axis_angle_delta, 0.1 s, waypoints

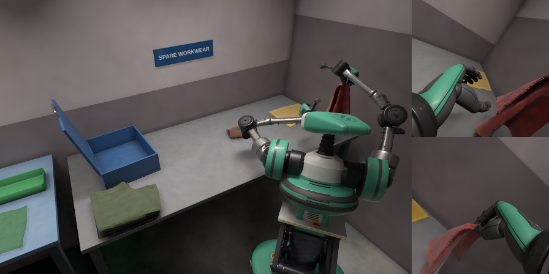R 649 -58 395, 36 -16 -92, 84 -37 40, 0, tips 16 40 124, 22 54 126, 5 53 124, -13 47 122, -27 48 109. L 577 80 247, 80 -50 -33, -55 -83 -9, 64, tips 15 -7 124, 21 -86 126, 4 -86 125, -12 -87 121, -27 -89 109. Base. Camera -965 88 1003, 76 35 -55, 39 -92 -4

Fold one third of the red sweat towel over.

right position: -0.6 0.2 0.3; rotation: 0.00 -0.10 -1.00 3.2; thumb: 0.4 3.1 -1.6; index: -0.3 -2.1 -0.9; middle: 0.0 -0.7 -0.4; ring: 0.0 0.1 0.0; little: 0.0 0.1 0.0
left position: -2.0 -2.4 -1.3; rotation: -0.86 -0.15 0.50 7.1; gripper: 6.5; thumb: 0.0 0.0 0.0; index: 0.0 0.0 0.0; middle: 0.0 0.0 0.0; ring: -0.1 0.0 0.1; little: 0.0 -0.1 0.0
base: 0.0 0.0 0.0
